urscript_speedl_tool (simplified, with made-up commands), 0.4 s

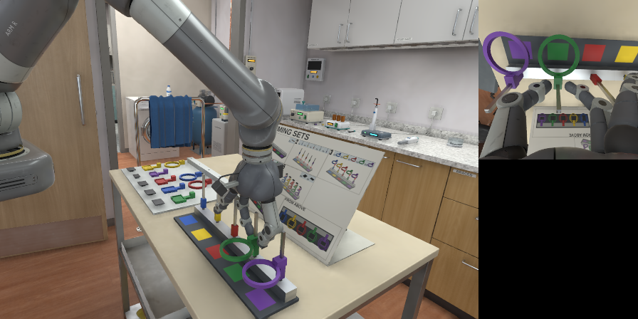R 53 338 560, 6 100 8, -54 -3 84, 24, tips 0 -25 176, 30 121 160, 0 23 178, -30 123 158. Base. Camera 431, 1 29 96, 100 -5 0

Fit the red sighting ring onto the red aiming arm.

speedl(in_tool([-0.013, 0.009, -0.140, 0.00, 0.00, 0.00]), a=5)
rq_move(213)
set_thumb([0.000, 0.000, 0.000])
set_index([0.000, 0.002, -0.003])
set_middle([0.000, 0.000, 0.000])
set_ring([0.000, 0.000, 0.000])
set_base([0.000, 0.000, 0.000])
